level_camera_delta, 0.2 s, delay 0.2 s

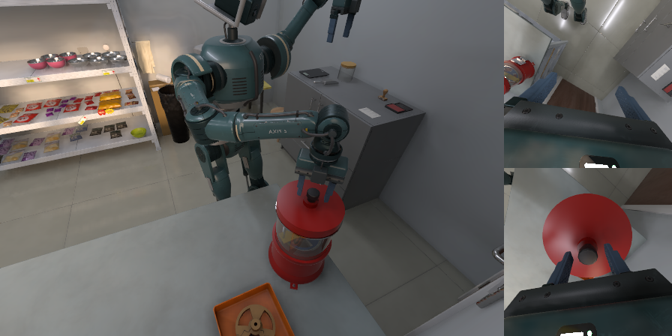R 167 449 412, 0 100 -1, 94 0 -33, 59. L 325 197 972, 0 100 0, 70 0 72, 110. Base. Camera 775, 1 66 75, 100 -1 0

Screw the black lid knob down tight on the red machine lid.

R500489500500500500501
